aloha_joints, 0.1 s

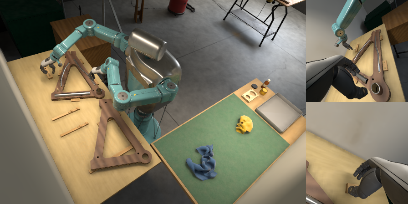R joints 101 66 -104 90 57 -59 64, 578 -460 91, 0 -1 -100, 89 -46 0, 32, tips 15 23 124, 21 70 125, 4 71 126. L joints 102 -6 -87 108 60 -77 69, 335 -175 172, 0 1 -100, -65 76 0, 48, tips 15 -15 124, 21 -78 125, 4 -79 125. Torso joints 289. Base. Camera 750 742 1275, -46 -41 -79, -80 58 16
[1.777, -0.112, -1.516, 1.881, 1.052, -1.343, 1.198, 0.50, 0.015, -0.015, 0.124, 0.021, -0.078, 0.125, 0.004, -0.079, 0.125, 1.768, 1.156, -1.815, 1.574, 1.000, -1.030, 1.113, 0.34, 0.015, 0.023, 0.124, 0.021, 0.070, 0.125, 0.004, 0.071, 0.126, 0.289, 0.000, 0.000, 0.000]

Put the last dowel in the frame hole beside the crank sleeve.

[1.777, -0.112, -1.516, 1.881, 1.052, -1.343, 1.198, 0.51, 0.015, -0.015, 0.124, 0.021, -0.078, 0.125, 0.004, -0.079, 0.125, 1.722, 1.177, -1.807, 1.479, 1.033, -0.950, 1.048, 0.34, 0.015, 0.023, 0.124, 0.021, 0.070, 0.126, 0.004, 0.071, 0.125, 0.289, 0.000, 0.000, 0.000]
